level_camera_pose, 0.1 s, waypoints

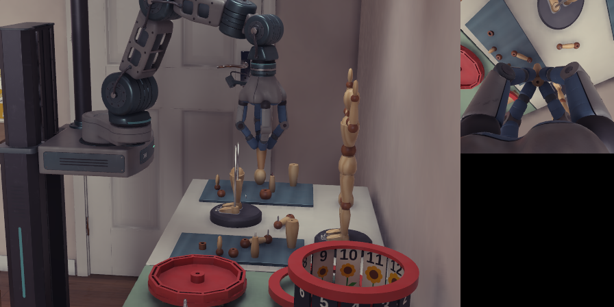R 80 390 1596, 0 100 -1, 99 0 11, 14, tips 0 -16 157, 18 0 157, 0 17 158, -16 0 157. Base. Camera 631, 0 25 97, 100 -1 0
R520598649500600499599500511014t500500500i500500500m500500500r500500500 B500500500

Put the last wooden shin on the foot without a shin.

R515593659500600500596500527000t500508496i488500495m500485493r509500495
